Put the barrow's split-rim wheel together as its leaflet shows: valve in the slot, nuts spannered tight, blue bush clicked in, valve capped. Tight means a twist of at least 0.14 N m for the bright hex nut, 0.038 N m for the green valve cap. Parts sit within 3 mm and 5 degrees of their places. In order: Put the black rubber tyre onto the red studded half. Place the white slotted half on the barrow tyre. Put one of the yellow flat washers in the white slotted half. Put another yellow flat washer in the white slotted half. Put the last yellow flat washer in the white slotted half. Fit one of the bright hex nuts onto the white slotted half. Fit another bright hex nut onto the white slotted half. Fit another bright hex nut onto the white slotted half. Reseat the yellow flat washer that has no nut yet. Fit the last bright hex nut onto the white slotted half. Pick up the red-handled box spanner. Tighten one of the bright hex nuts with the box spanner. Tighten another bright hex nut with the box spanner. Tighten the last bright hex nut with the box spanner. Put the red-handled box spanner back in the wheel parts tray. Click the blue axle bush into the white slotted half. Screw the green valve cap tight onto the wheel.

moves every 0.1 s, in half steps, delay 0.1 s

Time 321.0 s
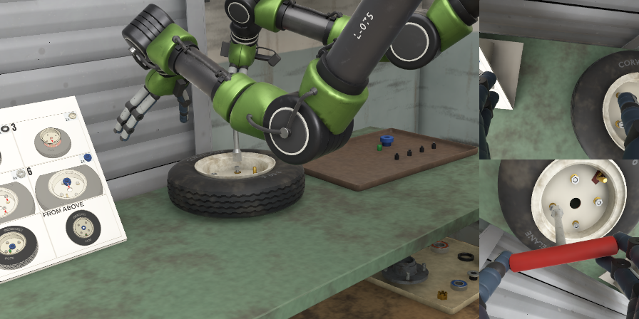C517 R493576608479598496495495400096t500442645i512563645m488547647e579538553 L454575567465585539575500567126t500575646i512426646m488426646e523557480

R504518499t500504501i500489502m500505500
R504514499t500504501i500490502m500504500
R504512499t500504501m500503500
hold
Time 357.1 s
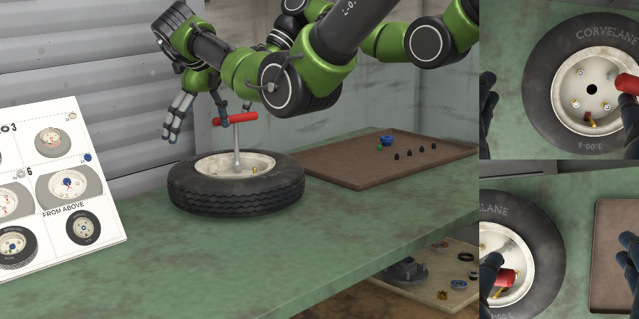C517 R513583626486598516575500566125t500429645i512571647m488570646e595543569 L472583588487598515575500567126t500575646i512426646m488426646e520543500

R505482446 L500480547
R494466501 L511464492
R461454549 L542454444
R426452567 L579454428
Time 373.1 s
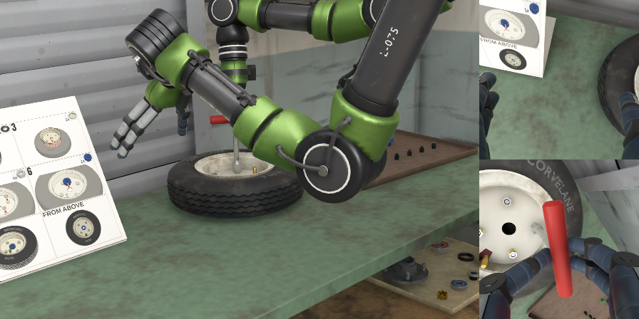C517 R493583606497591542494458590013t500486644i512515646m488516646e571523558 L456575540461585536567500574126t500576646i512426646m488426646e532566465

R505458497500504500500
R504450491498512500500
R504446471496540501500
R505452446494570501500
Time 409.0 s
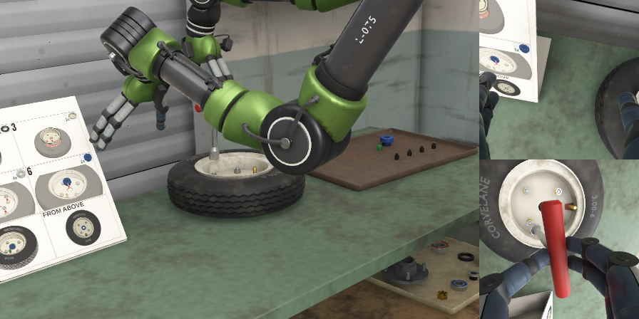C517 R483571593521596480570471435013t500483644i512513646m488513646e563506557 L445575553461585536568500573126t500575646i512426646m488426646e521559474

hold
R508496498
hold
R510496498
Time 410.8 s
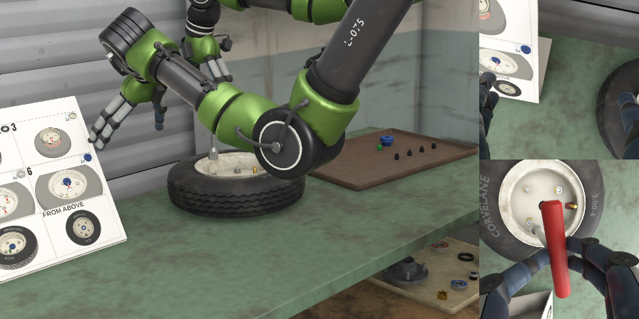C517 R483571593521596480570471435013t500483644i512513646m488513646e561515554 L444575553461585536568500573126t500575646i512426646m488426646e518560471

R538498525 L536498525 B500516500
R538496525 L536498525 B501516500
R536498525 L534498524 B501515500
R534498524 L532498524 B501514500
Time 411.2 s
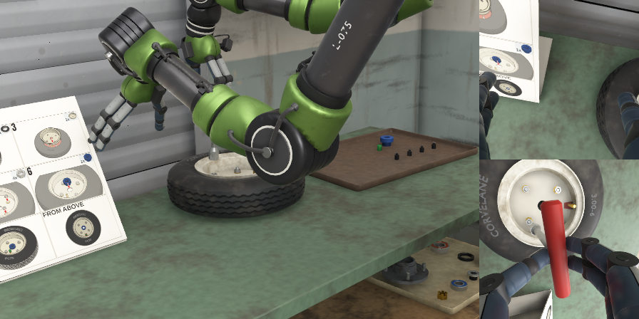C517 R483571593521596480570471435013t500483644i512513646m488513646e560521551 L444575552461585536568500573126t500575646i512426646m488426646e515560468

R531500520 L531498522 B501512500
R528498517 L528496519 B501511500
R526496515t500523489m500479490 L524496515 B500509500
R520496510 L519498510 B500506500
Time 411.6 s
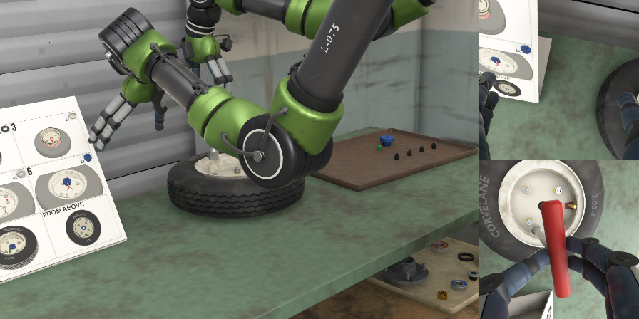C517 R483571593521596480570471435013t500483644i512513646m488513646e558524549 L444575553461585536568500573126t500575646i512426646m488426646e513561466

R516496507 L514498507 B500504500
hold
hold
hold
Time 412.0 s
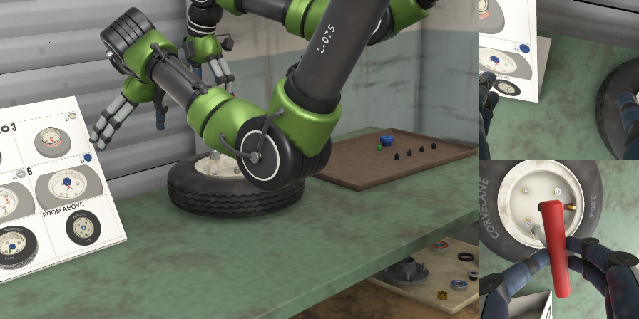C517 R484571593521596480570471435013t500483644i512513646m488513646e558525549 L445575553461585536568500573126t500575646i512426646m488426646e513561465

hold
hold
hold
R509498496513536493500
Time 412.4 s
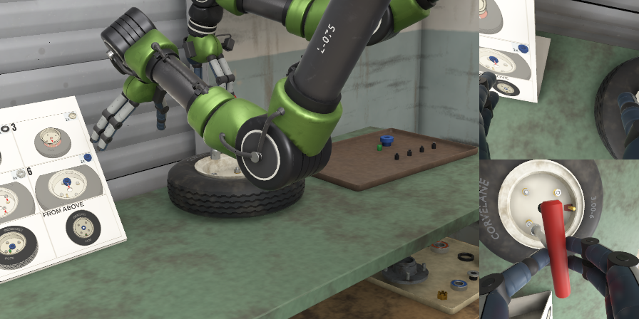C517 R484571593521596480570471435013t500483644i512513646m488513646e558525549 L445575553461585536568500573126t500575646i512426646m488426646e513561465

R517498492524574489500
R520498490534604485500
R522498489538616484500
R523498491536622486500
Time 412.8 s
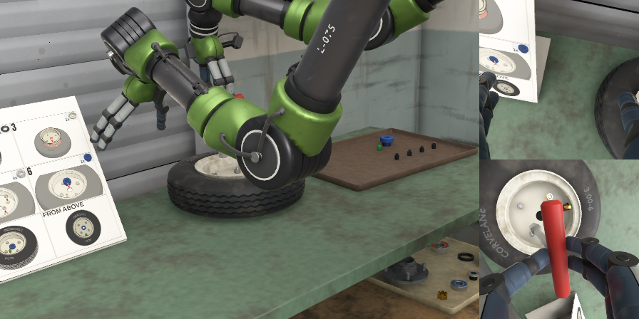C517 R486571593520597483539476411013t500483644i512513646m488513646e557527546 L445575553461585536568500573126t500575646i512426646m488426646e513561465

R523498493532624489500
R525496495530624496500
R524496499527624503500
R523496503529614523500
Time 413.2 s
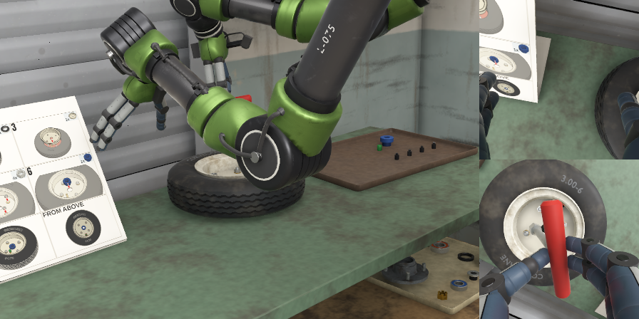C517 R489571592515598488473492404013t500483644i512513646m488513646e554523543 L445575553461585536568500573126t500575646i512426646m488426646e513561465

R518496507534604544500
R513498505536592566500
R509500504535584581500
R507500505529584588500
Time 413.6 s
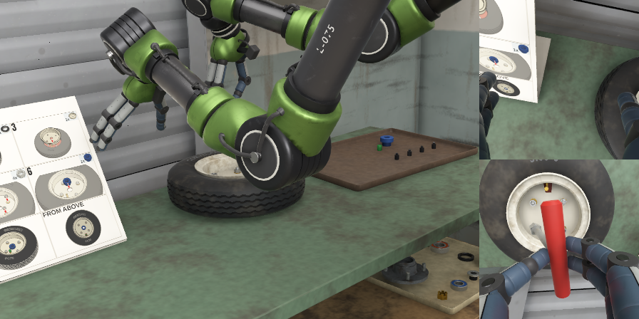C517 R490571593487599505426493433013t500483644i512513646m488513646e559532541 L445575553462585536568500573126t500575646i512426646m488426646e513561465

R503500505520588588500
R500500508509594584500
R494500509498598580500
R492502510491604573500
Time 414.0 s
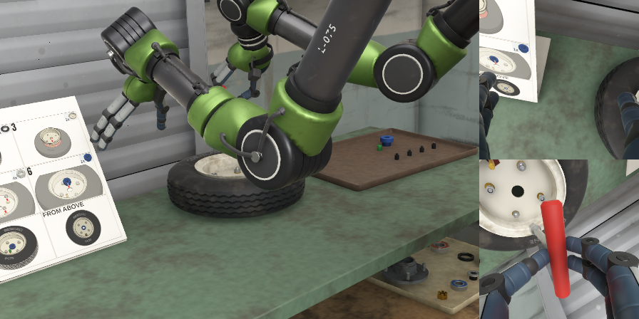C517 R489571595451582531413459471013t500483644i512513646m488513646e572548536 L445575553461585536568500573126t500575646i512426646m488426646e513561465

R489500508483608567500
R488500509478612560500
R486498509474614550500
R484498512467614536500
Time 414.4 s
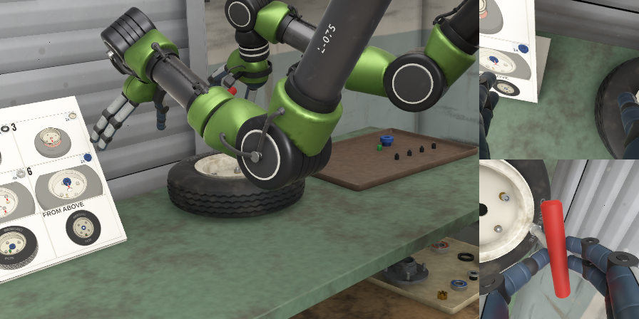C517 R486571597450566556433430524013t500483644i512513646m488513646e575552533 L445575553461585536568500573126t500575646i512426646m488426646e513561465

R482496512457614521500
R481494514447612509500
R481494516439610502500
R483492516437610503500
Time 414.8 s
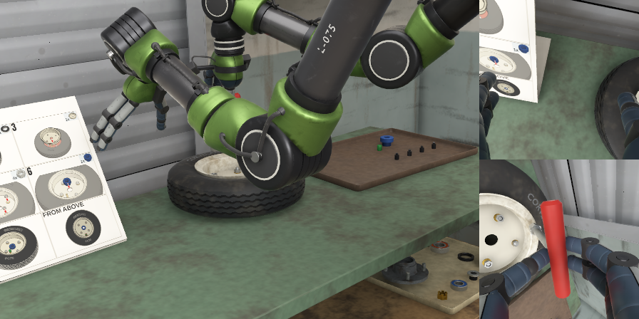C517 R483571599479576562472435571013t500483644i512513646m488513646e566543538 L445575553461585536568500573126t500575646i512426646m488426646e513561465

R487492515444608504500
R494492509460580504500
R501494504478546503500
hold
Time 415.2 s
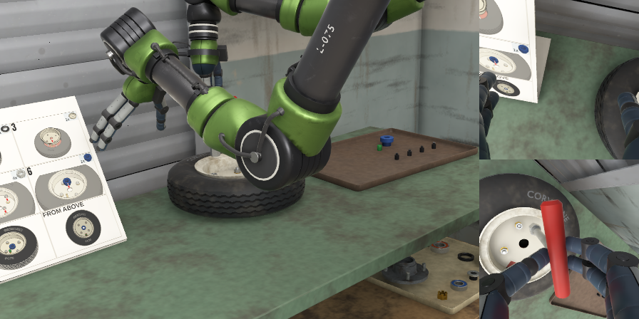C517 R481571601507591541517458589013t500483644i512513646m488513646e556521549 L445575553461585536568500573126t500575646i512426646m488426646e513561465

hold
hold
hold
R498518480
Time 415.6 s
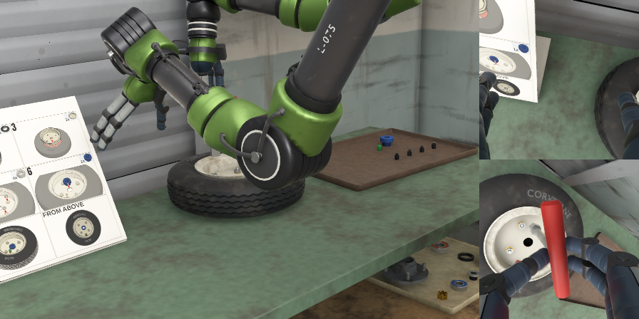C517 R481571601508592539521460589013t500483644i512513646m488513646e555518551 L445575553461585536568500573126t500575646i512426646m488426646e513561465

R494536462
R494544460
R497536474t500522490
R500520490
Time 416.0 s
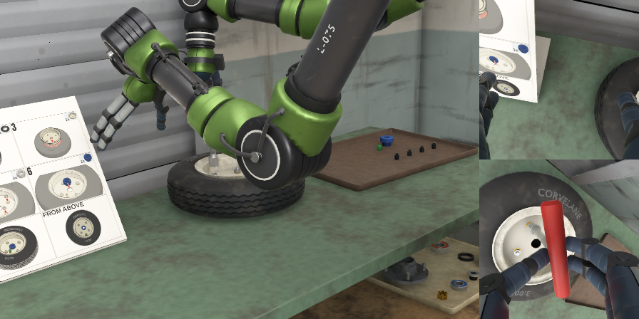C517 R480576597508592539521460589013t500483644i512513646m488513646e555521548 L445575553461585536568500573126t500575646i512426646m488426646e513561465

hold
hold
hold
R506498499
hold
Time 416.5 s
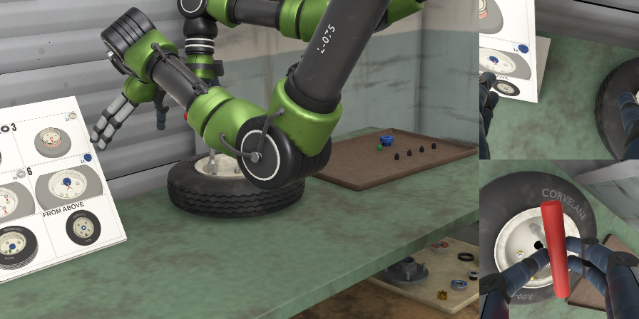C517 R480578596508592539521460589013t500483644i512513646m488513646e555521548 L445575553461585536568500573126t500575646i512426646m488426646e513561465

R506498499500502500500
hold
hold
hold
